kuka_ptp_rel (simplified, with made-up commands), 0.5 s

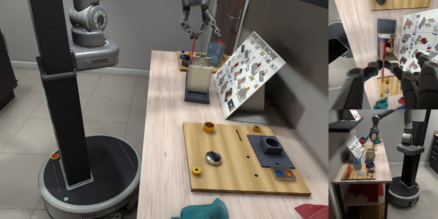R joints -30 3 -55 116 -20 65 -5, 460 -203 1064, 7 -12 -99, 79 -60 13, 0, tips 0 -11 175, 30 95 176, 0 9 178, -30 102 174. Torso joints 717. Base. Camera -188 -994 1329, 46 69 -55, 86 -51 8

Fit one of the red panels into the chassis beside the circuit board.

PTP_REL {A1 0.24, A2 -0.32, A3 0.18, A4 0.44, A5 1.75, A6 -0.71, A7 -0.57}
